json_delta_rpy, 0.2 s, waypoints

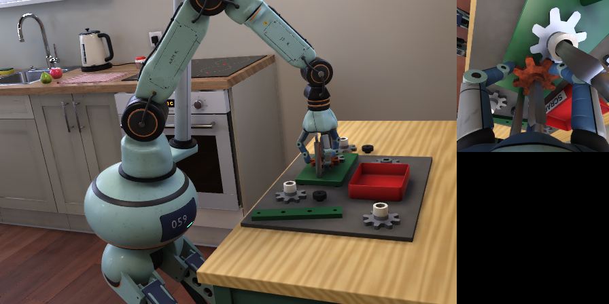R 348 277 62, 0 0 -100, 97 23 0, 57, tips 0 -41 146, 30 17 146, -30 17 146. Base. Camera 1054 -973 587, -61 73 -31, 79 60 -12

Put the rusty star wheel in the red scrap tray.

{"arm": {"position": {"x": 0.0, "y": 0.0, "z": 7.6}, "rotation": {"roll": 0.0, "pitch": -0.1, "yaw": 0.0}, "grip": 0.30, "thumb": {"thumb_x": 0.0, "thumb_y": 27.6, "thumb_z": -9.4}, "index": {"index_x": -33.8, "index_y": -19.8, "index_z": -18.6}, "middle": {"middle_x": 32.8, "middle_y": -18.9, "middle_z": -18.4}}}
